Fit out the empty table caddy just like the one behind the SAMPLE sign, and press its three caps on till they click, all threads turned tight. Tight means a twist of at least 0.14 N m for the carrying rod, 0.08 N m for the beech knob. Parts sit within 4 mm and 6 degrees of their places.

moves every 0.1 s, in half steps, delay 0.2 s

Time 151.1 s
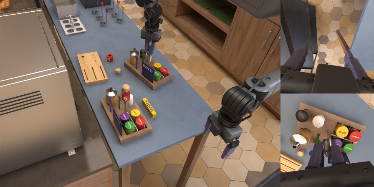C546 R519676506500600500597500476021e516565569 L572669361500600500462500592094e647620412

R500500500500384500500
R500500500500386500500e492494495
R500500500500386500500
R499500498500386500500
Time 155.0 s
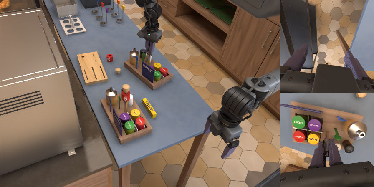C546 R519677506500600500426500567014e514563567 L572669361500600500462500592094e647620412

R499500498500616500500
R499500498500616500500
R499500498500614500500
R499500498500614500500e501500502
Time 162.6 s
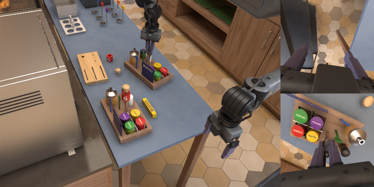C546 R519677506500600500408500540014e512562566 L572669361500600500462500592094e647620412

R500500500500614500500e501498502
R500500500500614500500
R500500500500614500500
R500500500500616500500
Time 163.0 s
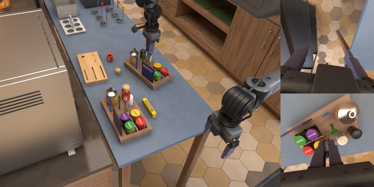C546 R519677506500600500481500598014e514563567 L572669361500600500462500592094e647620412

R499500498500616500500
R499500498500614500500
R499500498500614500500
R499500498500614500500e501500502
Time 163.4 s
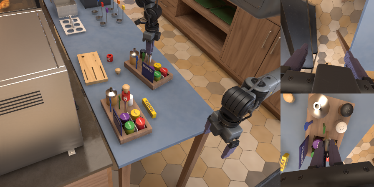C546 R519677506500600500554500584014e515564568 L572669361500600500462500592094e647620412

R499500498500616500500
R499500498500614500500
R499500498500614500500
R499500498500616500500
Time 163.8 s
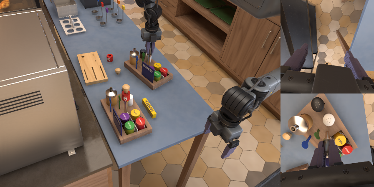C546 R519677506500600500600500502014e517565569 L572669361500600500462500592094e647620412

R499500498500616500500e500502500
R499500498500614500500
R499500498500614500500
R499500498500614500500
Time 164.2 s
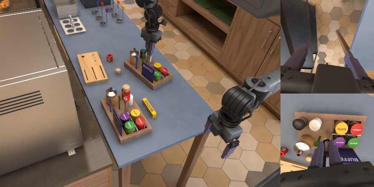C546 R519677506500600500566500425014e517566569 L572669361500600500462500592094e647620412

R499500498500606500500
R497500499500590500500
R497500499500562500500
R497500499500528500500
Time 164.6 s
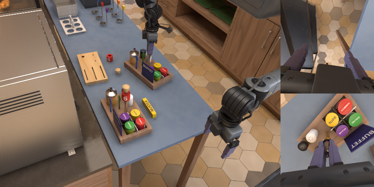C546 R520677506500600500501500400014e518567570 L572669361500600500462500592094e647620412

hold
hold
R497500499500500500510
R497500499500500500508
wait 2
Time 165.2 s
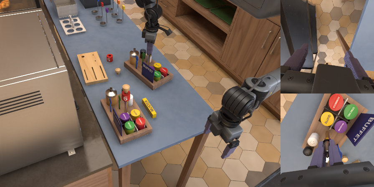C546 R520677506500600500481500402014e519568570 L573669361500600500462500592094e647620412

hold
hold
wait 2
R503500501500494500500
R503500501500468500500e495494498
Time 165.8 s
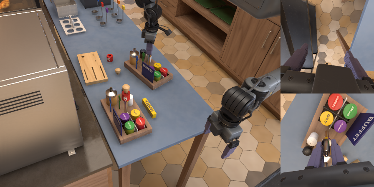C546 R519677506500600500481500402022e519568570 L572669361500600500462500592094e647620412

R501500502500438500500
R500500500500410500500
R500500500500394500500
R499500498500386500500
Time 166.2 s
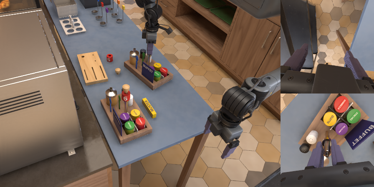C546 R519677506500600500505500400022e518567570 L572669361500600500462500592094e647620412

R498500501500386500500e492492496
R500500500500386500500
R500500500500384500500
R501500502500384500500
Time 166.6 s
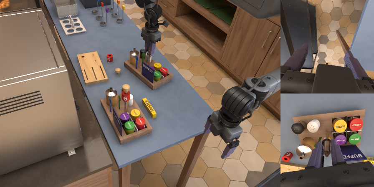C546 R519677506500600500578500437022e517566569 L572669361500600500462500592094e647620412

R500500500500386500500
R500500500500386500500
R500500500500388500500e492494495
R500500500500404500500
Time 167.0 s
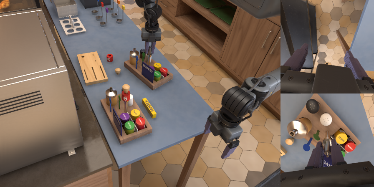C546 R519677506500600500598500519022e516565569 L572669361500600500462500592094e647620412

R500500500500422500500
R500500500500456500500
R500500500500486500500
hold
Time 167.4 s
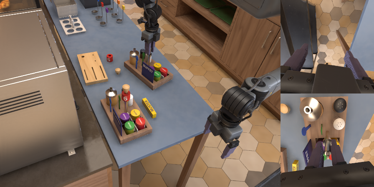C546 R519677506501600500557500582022e515565568 L572669361500600500462500592094e647620412

hold
R500500500500500500478
hold
hold
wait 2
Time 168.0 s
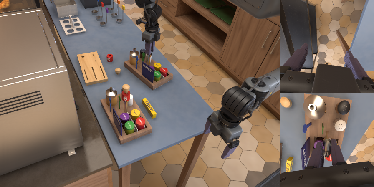C546 R519677506501600500555500584022e515565568 L572669361500600500462500592094e647620412

hold
R499500498500516500500
R499500498500542500500
R499500498500566500500
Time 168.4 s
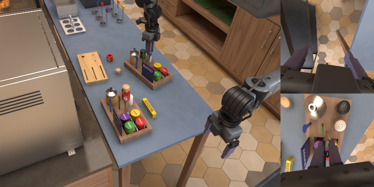C546 R519677506501600500556500583014e515565568 L572669361500600500462500592094e647620412

R499500498501586502500
R500500500501596502500e501500502
R499500498500600500500
R499500498500600500500
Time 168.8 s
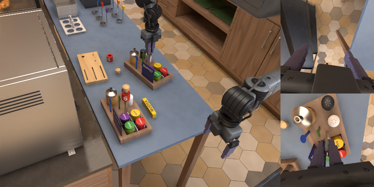C546 R519677506500600500594500533014e516565569 L572669361500600500462500592094e647620412

R499500498500600500500
R499500498500600500500
R499500498500600500500
R499500498500592500500e500500500
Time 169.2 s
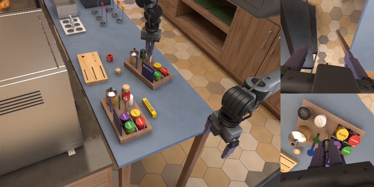C546 R519677506500600500595500468014e517566569 L572669361500600500462500592094e647620412

R499500498500578500500
R499500498500552500500
R499500498500524500500
hold
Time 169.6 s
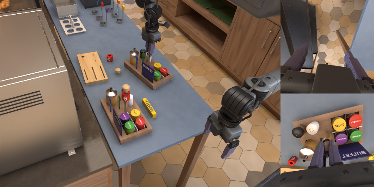C546 R519677506500600500555500416014e517567569 L572669361500600500462500592094e647620412

hold
R500500500500500500519
hold
hold
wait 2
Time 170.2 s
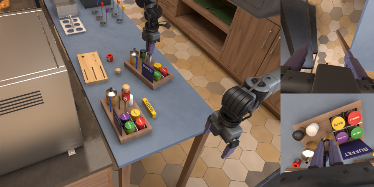C546 R519677506500600500552500415016e518567570 L572669361500600500462500592094e647620412

R500500500
R500500500500494500500
R500500500500470500500
R500500500500440500500
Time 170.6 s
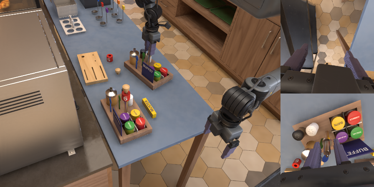C546 R519677506500600500552500415033e518567569 L572669361500600500462500592094e647620412

R500500500500414500500
R500500500500398500500
R500500500500392500500e492494495
R498500501500392500500
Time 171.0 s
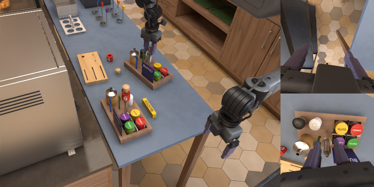C546 R519677506500600500592500460033e517566569 L572669361500600500462500592094e647620412

R498500501500390500500
R501500502500390500500
R500500500500392500500
R500500500500390500500e491494493
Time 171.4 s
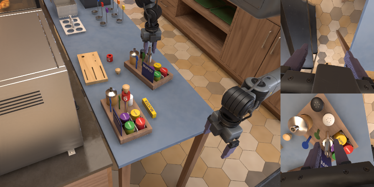C546 R519677506500600500591500541033e516565569 L572669361500600500462500592094e647620412

R500500500500390500500
R499498498500390500500
R502500499500390500500
R500500500500394500500
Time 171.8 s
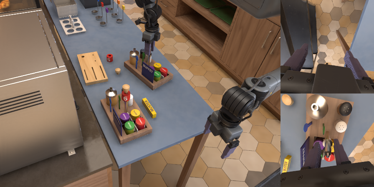C546 R519677506500600500531500595033e515564568 L572669361500600500462500592094e647620412

R500500500500408500500
R500502500500426500500e494496496
R500512500500456500500
R500520500
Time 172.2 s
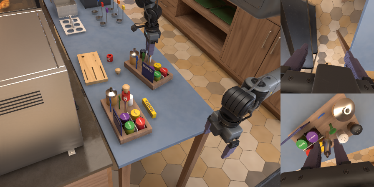C546 R519677506500600500468500595033e514564568 L572669361500600500462500592094e647620412

R502520499
R500516500
R498510501
hold
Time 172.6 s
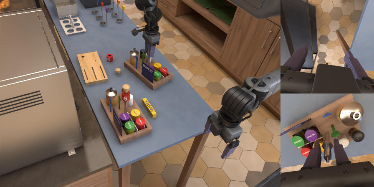C546 R519681506500600501457499590033e513566566 L572669361500600500462500592094e647620412

hold
hold
R500500500500500500467
hold
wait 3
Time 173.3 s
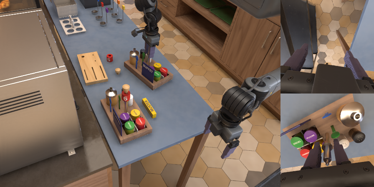C546 R519682506500600500457500590025e513566566 L572669361500600500462500592094e647620412

hold
R500500500500516500500
R500500500500546500500
R500500500500578500500
R500500500498600501500e504498505
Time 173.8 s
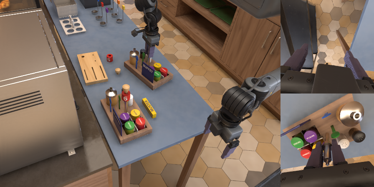C546 R519682506500600501461499592024e513566566 L572669361500600500462500592094e647620412

R500500500498602501500
R500500500500590500500
R502500499500564500500
R500500500500530500500
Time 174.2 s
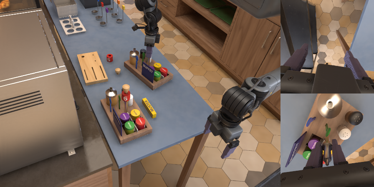C546 R519682506500600500534500594025e514567567 L572669361500600500462500592094e647620412

hold
hold
R498500501500500500529
hold
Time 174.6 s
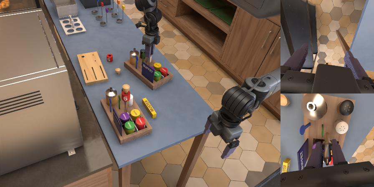C546 R519682506500600500552500585024e515567567 L572669361500600500462500592094e647620412

hold
hold
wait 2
R502500499
hold
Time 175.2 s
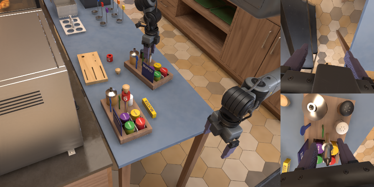C546 R519682506500600500553500585054e515567567 L572669361500600500462500592094e647620412

R500498500
R500486500
R500472500
R500448500
R498430501
